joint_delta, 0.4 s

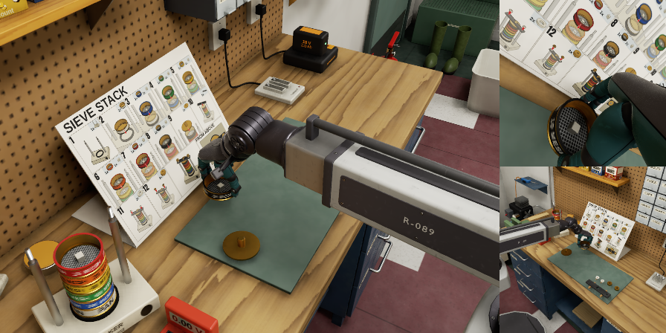R joints 3 86 63 -11 -50 5, 698 -59 84, -2 -14 -99, 99 -12 0, 72, tips 15 2 122, 24 90 123, 6 89 123, -8 29 66, -17 31 57. Torso joints 700. Base. Camera 166 541 794, 46 -62 -64, -80 -60 0

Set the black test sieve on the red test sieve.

R429552539454434583485t501520499i499488501m500492499r500500497l501500500 B500500500
